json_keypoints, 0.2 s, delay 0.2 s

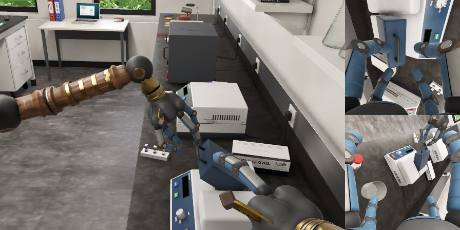R 522 -271 1360, 33 77 -54, 94 -34 8, 195, tips 0 -110 179, 109 0 179, 0 109 179, -109 0 179. L 828 128 1212, 37 -37 -85, -93 -8 -37, 70, tips 0 45 179, 45 0 179, 0 -45 179, -45 0 179. Camera 112 -500 1795, 64 62 -46, 71 -71 3
{"right": {"points": [482.2, -363.8, 1425.0, 421.2, -234.2, 1350.9, 622.7, -308.3, 1368.6], "thumb": [0.0, -109.6, 178.9], "index": [109.4, 0.0, 179.0], "middle": [0.0, 109.4, 179.0], "ring": [-109.4, 0.0, 179.0]}, "left": {"points": [783.2, 172.5, 1314.3, 785.9, 124.3, 1195.5, 869.7, 131.5, 1229.0], "thumb": [0.0, 45.4, 178.9], "index": [44.9, 0.0, 179.3], "middle": [0.0, -44.7, 179.3], "ring": [-44.9, 0.0, 179.3]}}

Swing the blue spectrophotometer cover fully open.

{"right": {"points": [483.0, -364.2, 1424.6, 422.1, -234.6, 1350.4, 623.5, -308.7, 1368.3]}, "left": {"points": [804.3, 157.1, 1290.0, 820.9, 109.9, 1176.6, 878.4, 114.7, 1200.2], "thumb": [0.0, 34.0, 178.0], "index": [31.6, 0.0, 177.4], "middle": [0.0, -31.4, 177.4], "ring": [-31.6, 0.0, 177.5]}}
